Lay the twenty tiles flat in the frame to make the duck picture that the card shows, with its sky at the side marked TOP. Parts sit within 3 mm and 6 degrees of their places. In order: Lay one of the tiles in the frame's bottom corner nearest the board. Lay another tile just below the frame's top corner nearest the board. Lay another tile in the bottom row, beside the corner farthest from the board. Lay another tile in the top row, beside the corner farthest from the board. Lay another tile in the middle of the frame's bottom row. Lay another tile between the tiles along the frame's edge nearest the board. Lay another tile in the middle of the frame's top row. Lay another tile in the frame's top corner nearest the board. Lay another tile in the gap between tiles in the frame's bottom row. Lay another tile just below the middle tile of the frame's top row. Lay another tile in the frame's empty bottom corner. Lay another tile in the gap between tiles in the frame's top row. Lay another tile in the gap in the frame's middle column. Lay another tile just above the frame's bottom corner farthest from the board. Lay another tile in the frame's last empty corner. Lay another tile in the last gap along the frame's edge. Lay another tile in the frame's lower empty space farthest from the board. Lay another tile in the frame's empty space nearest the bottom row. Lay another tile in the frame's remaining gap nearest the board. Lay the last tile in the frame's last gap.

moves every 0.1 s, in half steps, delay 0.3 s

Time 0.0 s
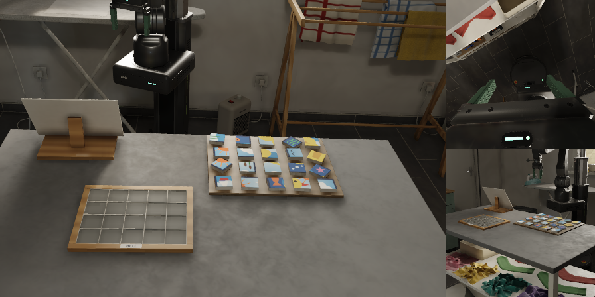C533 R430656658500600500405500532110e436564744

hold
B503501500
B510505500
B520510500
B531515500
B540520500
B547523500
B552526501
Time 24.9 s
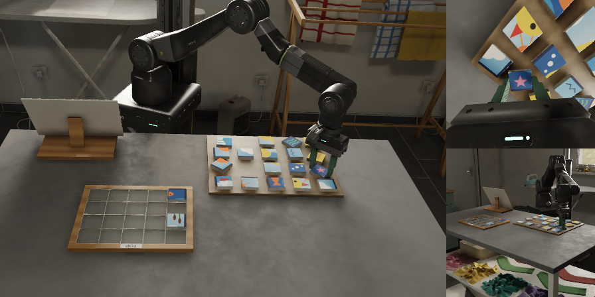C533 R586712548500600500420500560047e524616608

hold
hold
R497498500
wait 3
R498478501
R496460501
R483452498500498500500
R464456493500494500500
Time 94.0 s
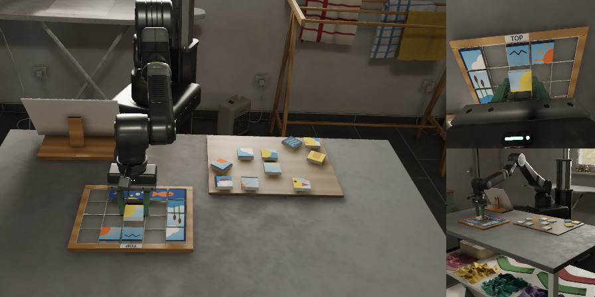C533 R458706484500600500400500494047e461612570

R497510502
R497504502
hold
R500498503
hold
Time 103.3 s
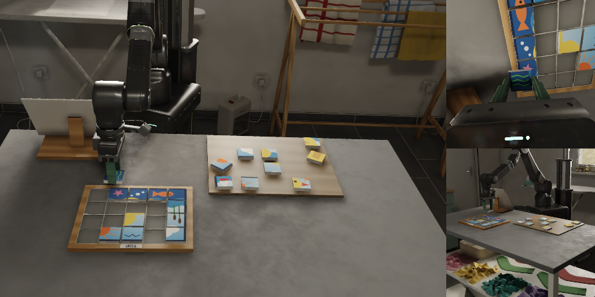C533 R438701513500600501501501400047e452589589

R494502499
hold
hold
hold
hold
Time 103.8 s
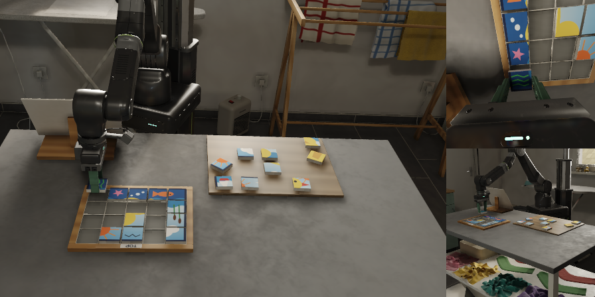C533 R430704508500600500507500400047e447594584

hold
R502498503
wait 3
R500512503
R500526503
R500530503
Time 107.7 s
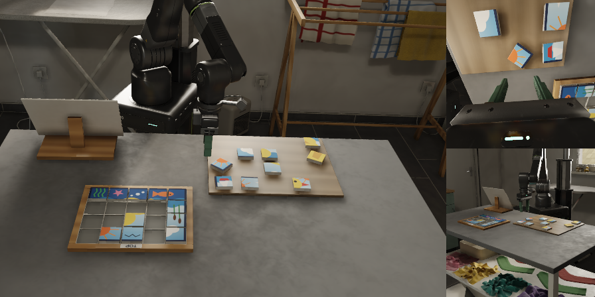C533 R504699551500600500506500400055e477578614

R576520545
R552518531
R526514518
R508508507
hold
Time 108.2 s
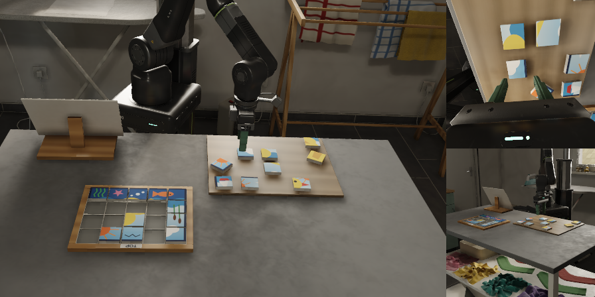C533 R528703565500600500505500400055e489580620

R500500500
hold
hold
hold
hold
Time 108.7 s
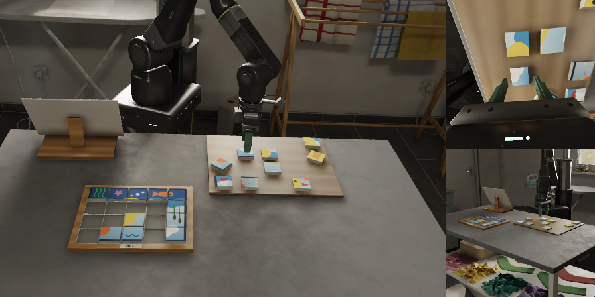C533 R531705566500600500505500400055e492582620

R496498501
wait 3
R498516501500498500500
R498532501
R498534501500498500500
R500524500499498498488
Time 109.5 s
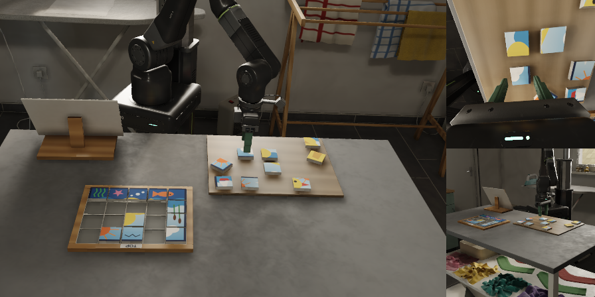C533 R530705566500600500505500400055e492581620

R498512501
R498502501500500500500
hold
hold
R498500501500500500495
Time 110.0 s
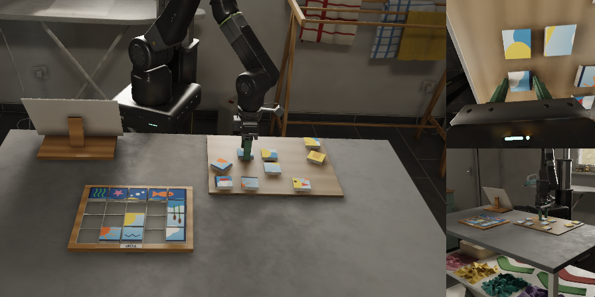C533 R530712566500600500506500400047e495584618

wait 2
R498480501
R496460498
R490452487
R479456470
R462464441
R446470415
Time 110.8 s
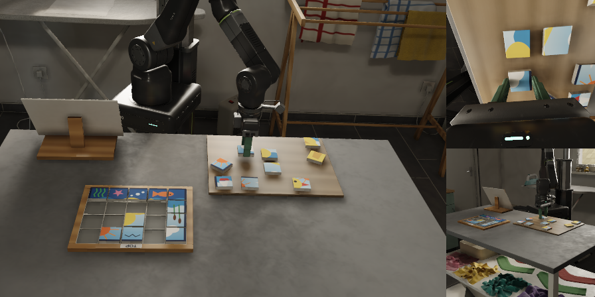C533 R530708566500600500506500400047e493583619

R436480398
R432490393
R431498392
R431498392
R432498393
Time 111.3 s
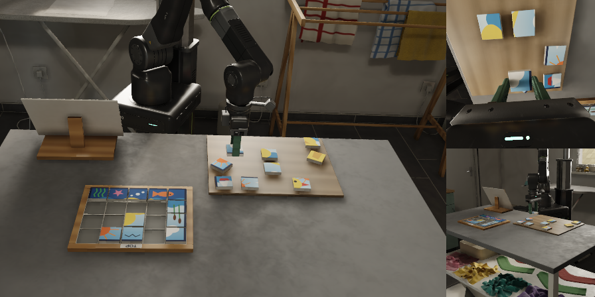C533 R521699551500600501506501400047e486583612

R432498393
R432498393
R432498393
R430500394
R430502394
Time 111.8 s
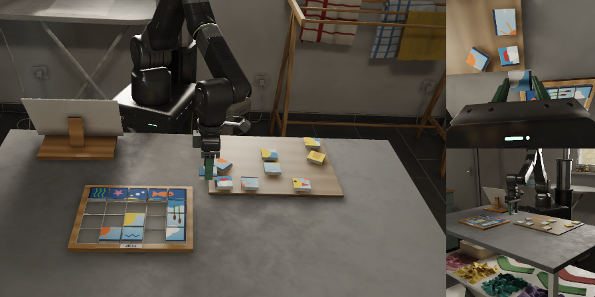C533 R501699518500600501506501400047e480592594

R432508393
R435514396
R443518410
R456516430
R472512458
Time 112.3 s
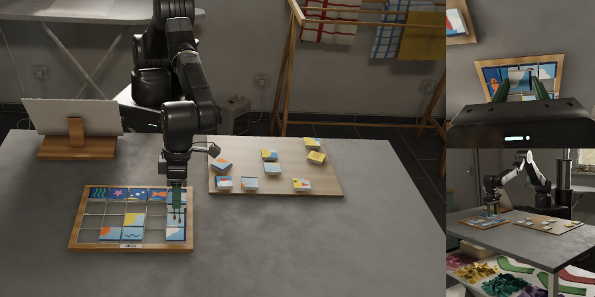C533 R482700488500600501506501400047e473609575

R486508483
hold
hold
hold
hold
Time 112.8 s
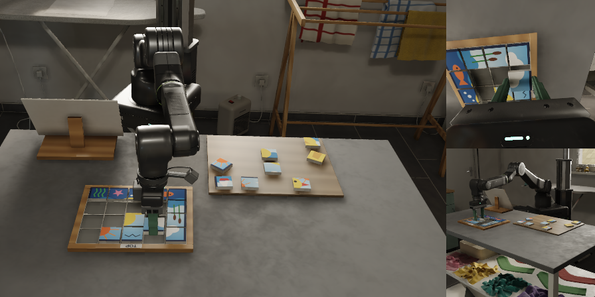C533 R472705472500600501506501400047e468628563

hold
hold
R501496504
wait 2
R498498501
R498500501
R500514503
R500526503
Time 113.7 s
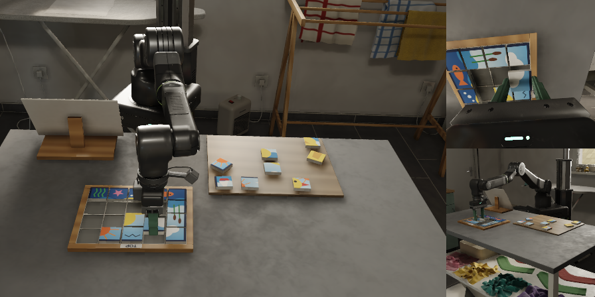C533 R472704472500600500506500400047e468627563

R500528503
R498522501
R500516503
R498510504
R498504504
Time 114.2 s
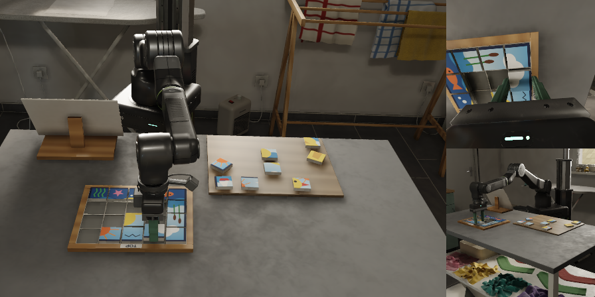C533 R472710472500600500506500400047e469629562

hold
hold
R498498501500500500510
R498498501500500500508
hold
hold
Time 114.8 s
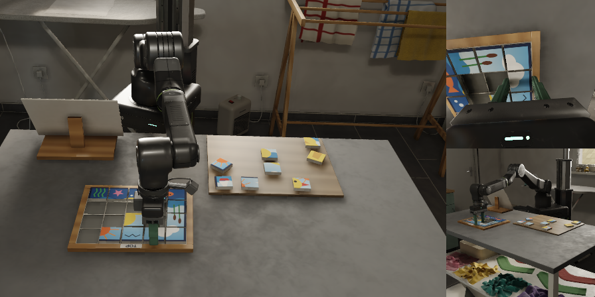C533 R472712472500600500506500400047e469630562

R500490503
R500472503
R505458509
R518452519500502500500
R538456536500506500500
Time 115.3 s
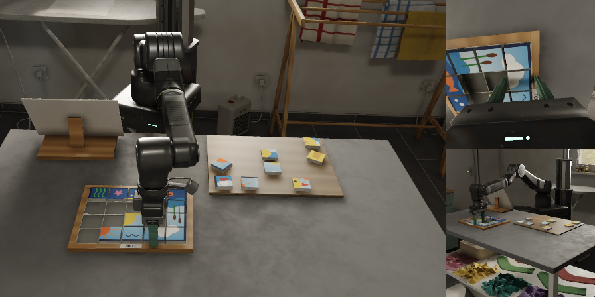C533 R472711472500600500506500400057e469630562

R563460555500508500500
R581470571500510500500
R590482580500512500500
R594492582500512500500
R594496582500512500500
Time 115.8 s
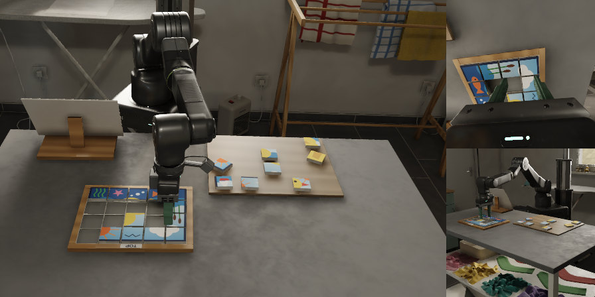C533 R483700481500600500502500400055e472619568

R594498582500512500500
R594498582500510500500
R594498582500510500500
R592498583502512499500
R592498583502512499500
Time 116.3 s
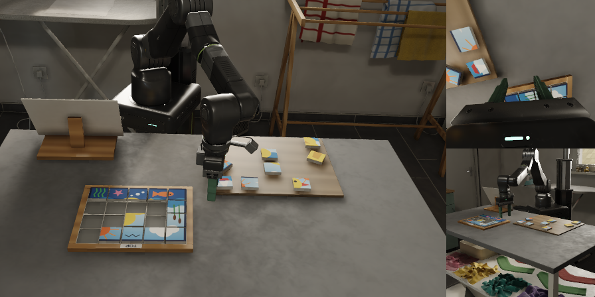C533 R509699502499600500490500400055e484604583

R594498582500512500500
R594498582500512500500
R594498582500512497500
R591498581500512497500
R593498580500512500500
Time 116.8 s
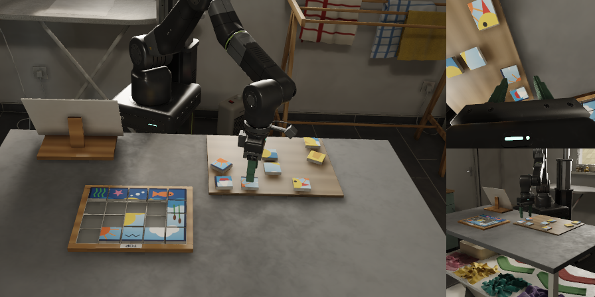C533 R535699524499600500479500402055e495598596

R594498582500510500500
R594502582500510500500
R593506580502512499500
R593512580502512499500
R585516573500510500500
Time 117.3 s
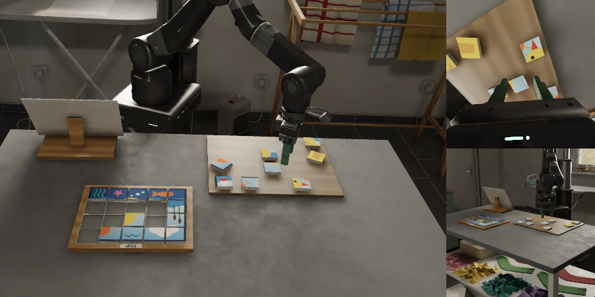C533 R561699546500600500469499405055e507597609

R569522563500508500500
R548520542500506497500
R524514522
R509506508
hold
